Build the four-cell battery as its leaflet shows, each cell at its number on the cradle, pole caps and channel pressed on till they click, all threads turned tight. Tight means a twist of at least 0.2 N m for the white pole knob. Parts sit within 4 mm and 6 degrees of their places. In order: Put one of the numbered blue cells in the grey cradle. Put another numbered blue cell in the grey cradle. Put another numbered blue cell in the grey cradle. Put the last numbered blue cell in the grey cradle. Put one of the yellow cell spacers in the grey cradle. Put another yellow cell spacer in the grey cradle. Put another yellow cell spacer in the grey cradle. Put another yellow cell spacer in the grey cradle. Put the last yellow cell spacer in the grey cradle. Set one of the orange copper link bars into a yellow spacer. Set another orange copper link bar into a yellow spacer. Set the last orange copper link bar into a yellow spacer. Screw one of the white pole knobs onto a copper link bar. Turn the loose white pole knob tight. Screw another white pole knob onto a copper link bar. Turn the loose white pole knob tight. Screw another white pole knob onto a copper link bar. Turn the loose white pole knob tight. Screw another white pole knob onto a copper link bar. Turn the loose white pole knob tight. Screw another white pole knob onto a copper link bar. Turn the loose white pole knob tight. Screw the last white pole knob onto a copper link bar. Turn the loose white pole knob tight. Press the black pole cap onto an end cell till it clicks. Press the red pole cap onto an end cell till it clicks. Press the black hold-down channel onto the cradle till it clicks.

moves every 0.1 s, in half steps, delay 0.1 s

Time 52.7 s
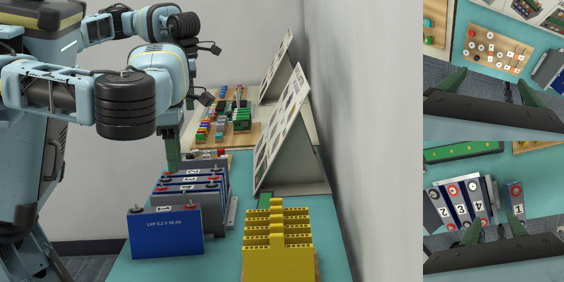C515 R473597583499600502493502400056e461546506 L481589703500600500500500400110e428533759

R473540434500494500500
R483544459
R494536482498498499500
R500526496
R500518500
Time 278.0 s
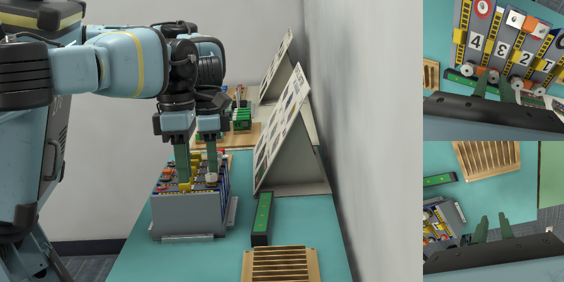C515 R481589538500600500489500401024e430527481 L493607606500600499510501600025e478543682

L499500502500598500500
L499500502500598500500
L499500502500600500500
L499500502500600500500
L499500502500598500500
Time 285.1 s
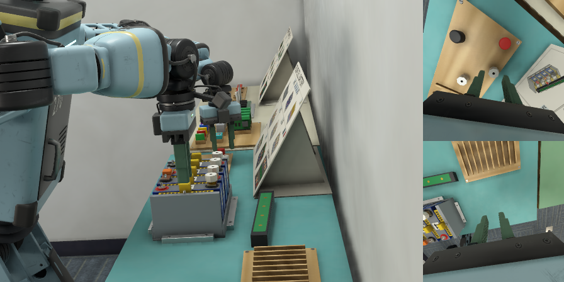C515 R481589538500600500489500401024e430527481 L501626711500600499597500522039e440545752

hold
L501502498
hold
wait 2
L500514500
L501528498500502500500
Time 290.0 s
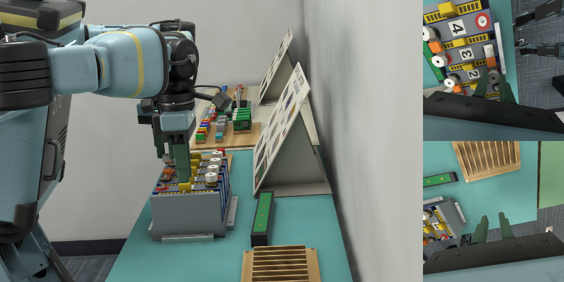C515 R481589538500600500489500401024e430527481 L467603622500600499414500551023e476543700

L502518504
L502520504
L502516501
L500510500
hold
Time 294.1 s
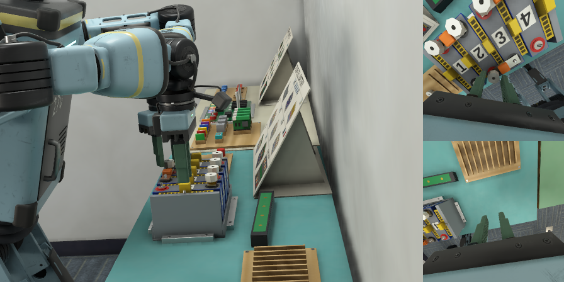C515 R481589538500600500489500401024e430527481 L467606623500600500426499433033e477534698

L500502500500388500500
L500500500500388500500
L500500500500386500500e499502502
L500500500500386500500
L501500498500388500500
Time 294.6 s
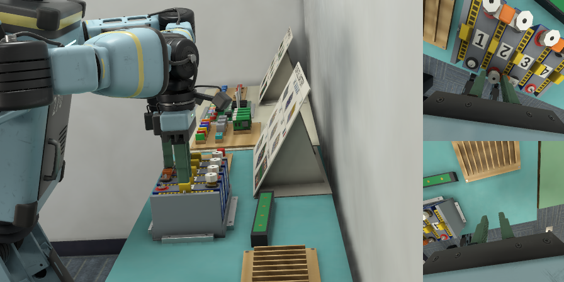C515 R481589538500600500489500401024e430527481 L467606623499600500521500402033e477535699

L500502500500388500500
L500500500500388500500
L500500500500386500500e500502500
L500500500500388500500
L498500499500388500500
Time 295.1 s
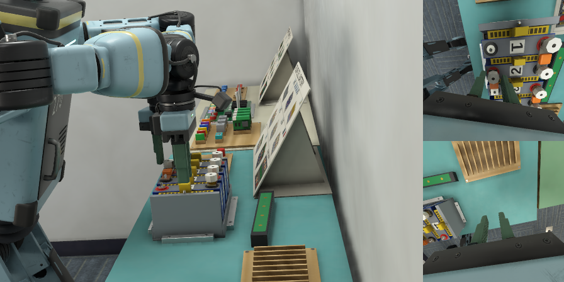C515 R481589538500600500489500401024e430527481 L467606623499600499595501470033e476537699

L498500499500388500500
L500500500500386500500
L502500501500386500500e500506500
L500500500500388500500
L500500500502388501500
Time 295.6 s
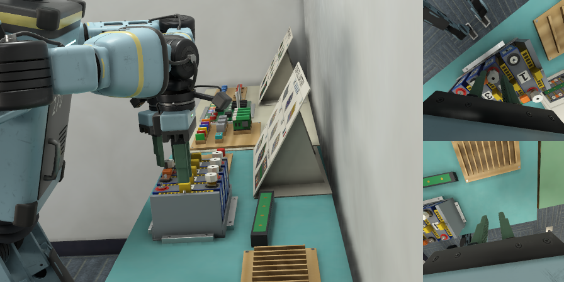C515 R481589538500600500489500401024e430527481 L467606623499600499574501567033e476540700

L500500500502388501500
L500500500500386500500
L500500500501388498500e500506500
L500500500500388500500
L500500500500386500500
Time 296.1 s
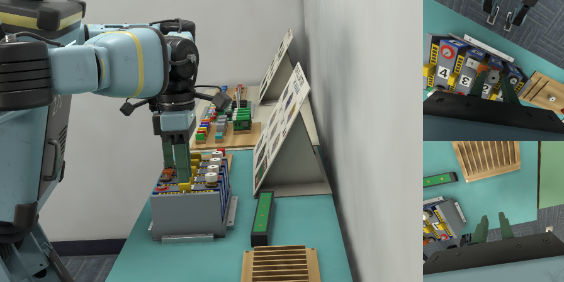C515 R481589538500600500489500401024e430527481 L467606623500600499479501598033e476543700

L499500502500392500486
L500500500500428500500
L500502500502466501500
L500502500502488501500
hold
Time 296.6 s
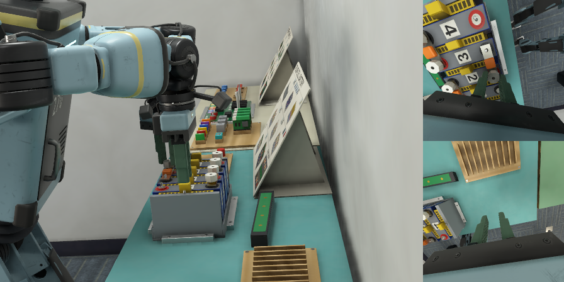C515 R481589538500600500489500401024e430527481 L467606623500600499417500556025e476546700

L500502500500500500500
Le500492500
hold
hold
hold
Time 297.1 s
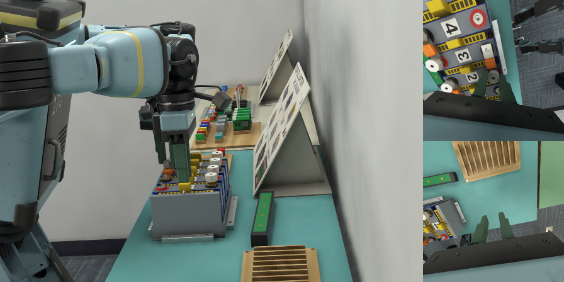C515 R481589538500600500489500401024e430527481 L467606623500600500417500555025e476545700

hold
L500502500500546500500
L500502500500594500500
L500502500500612500500
L500502500500614500500
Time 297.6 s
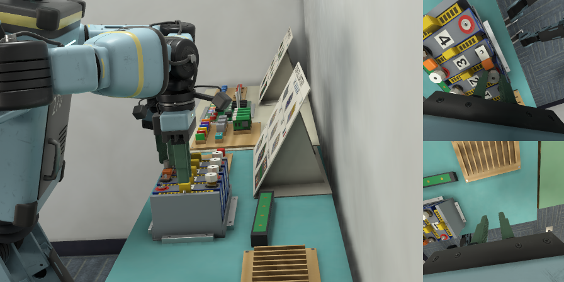C515 R481589538500600500489500401024e430527481 L467606623500600500439500579025e476544700

L500502500500614500500
L500502500500614500500e501484498
L500502500500614500500
L499502502500614500500
L499502502500614500500
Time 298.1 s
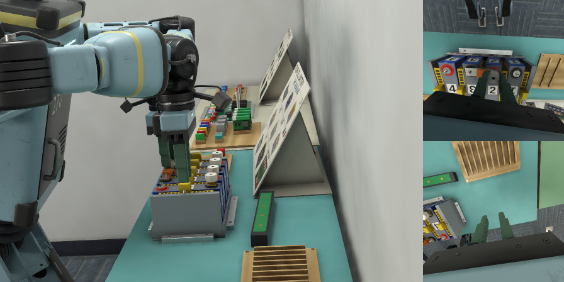C515 R481589538500600500489500401024e430527481 L467606623500600499538501593025e476541699

L499500502500612500500
L499500502500612500500e502486497
L499502502500614500500
L501502503500614500500
L501502503500614500500
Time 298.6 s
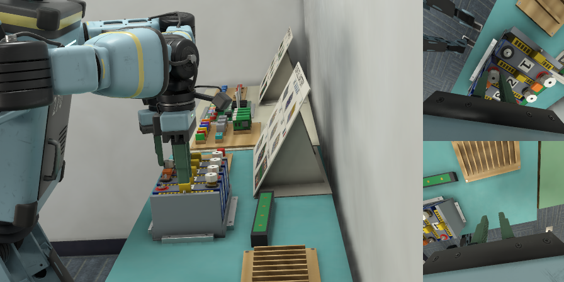C515 R481590537500600500489500401024e430527481 L467606623500600499599500513025e477538699

L501500503500612500500
L502500501500612500500
L502500501500614500500e500486496
L502500501500614500500
L502502501501612498500
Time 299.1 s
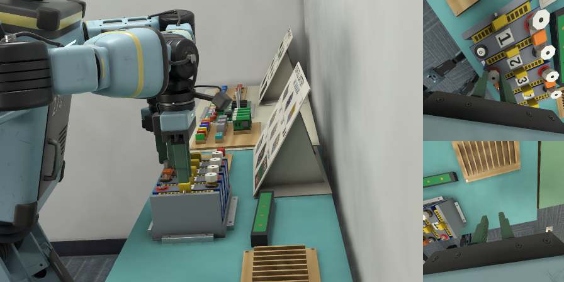C515 R481589538500600500489500401024e430527481 L467606623499600499561500420025e477536699

L502502501501612498500
L502500501500612500500
L502500501500612500500e501490498
L502500501500612500500
L502500501500612500500
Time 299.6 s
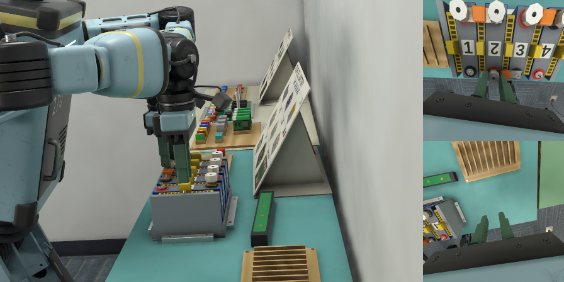C515 R481589538500600500489500401024e430527481 L467607623499600499462499408025e477534698

L502500501500614500500
L502500501500606500500e499490497
L500500500500574500500
L500500500500536500510
L500500500500518500508
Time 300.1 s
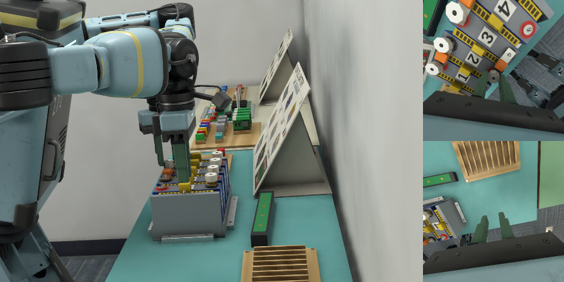C515 R481589538500600500489500401024e430527481 L467607623499600500403499475025e477533698

L500500500500506500500
L500500500500462500500
L500500500500414500500
L500502500500392500500
L500502500500388500500e499504502
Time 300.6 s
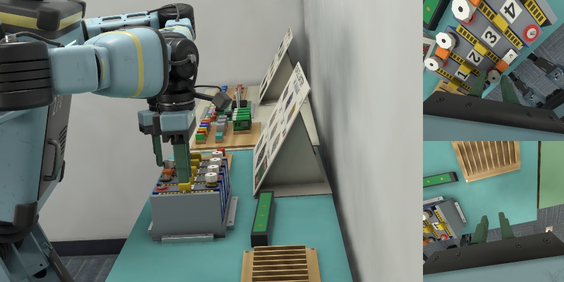C515 R481589538500600500489500401024e430527481 L467607623499600500411499454033e477533698

L500500500500388500500
L500498500500386500500
L500500500500386500500
L500500500500388500500e500504500
L500502500500388500500
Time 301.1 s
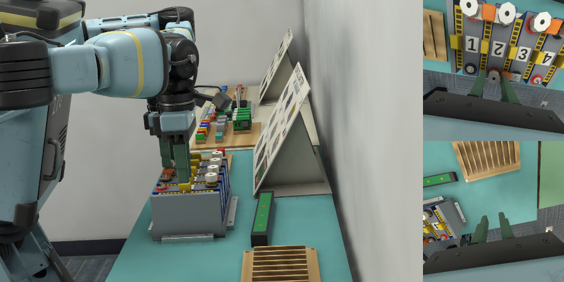C515 R481590538500600500489500401024e430527481 L467607623499600500495500400033e477535699

L500500500500388500500
L500500500500386500500
L500500500500386500500e500504500
L500500500500386500500
L500500500500386500500
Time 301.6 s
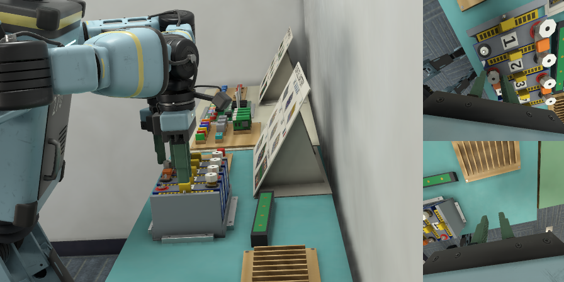C515 R481589538500600500489500401024e430527481 L467607623499600499584500446033e477537699

L500500500500388500500
L500500500500388500500
L500500500500388500500e501504498
L500500500500388500500
L500500500502388501500
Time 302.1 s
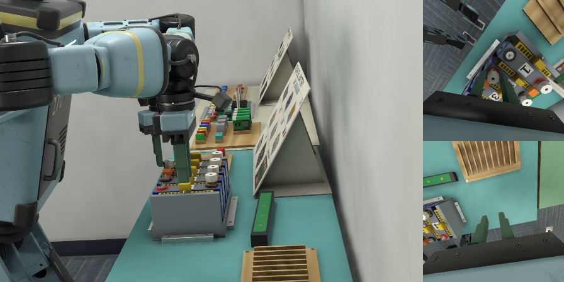C515 R481589538500600500489500401024e430527481 L467607623499600499589501546033e476539700

L500500500502386501500
L500500500500388500500
L500500500501388498500e497506501
L500500500500386500500
L500500500500386500500
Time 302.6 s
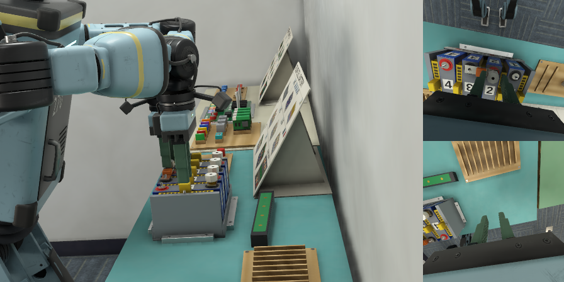C515 R481589538500600500489500401024e430527481 L467607623500600499505501600033e476542700

L500504500500388500500
L500500500500394500487e501506498
L498500499500426500500
L500500500500464500500
hold
